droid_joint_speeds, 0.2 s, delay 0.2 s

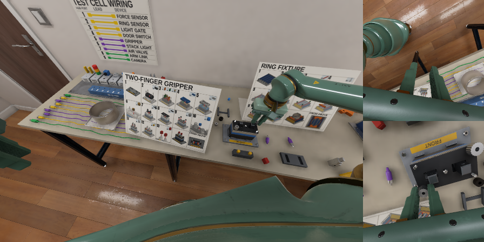R joints 60 84 -70 112 -127 92 -149, 367 -443 100, 0 0 -100, 50 87 0, 17. L joints 92 73 -62 137 160 -137 52, 304 294 296, 0 0 -100, 91 40 0, 25. Torso joints 373. Base. Camera 126 -19 552, 59 -15 -80, -25 -97 0

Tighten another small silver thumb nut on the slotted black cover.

[0.04, 0.01, -0.03, 0.00, -0.01, -0.01, -1.72, 0.89, 0.00, 0.00, 0.00, 0.00, 0.00, 0.00, 0.00, 0.78, 0.000, 0.000, 0.000, 0.00]
